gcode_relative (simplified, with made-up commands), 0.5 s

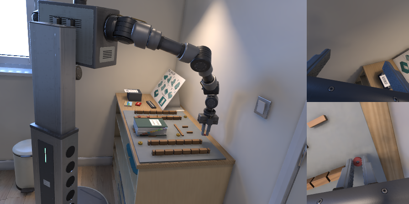R 414 -651 62, 1 0 -100, 50 -86 1, 18. L 584 342 435, 85 20 -49, 24 -97 2, 110. Base. Camera -857 -837 652, 87 37 -33, 43 -89 12

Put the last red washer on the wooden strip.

T1 G91 G1 X-1.1 Y109.5 Z41.1 A0.2 B0.3 C4.9 S0.0
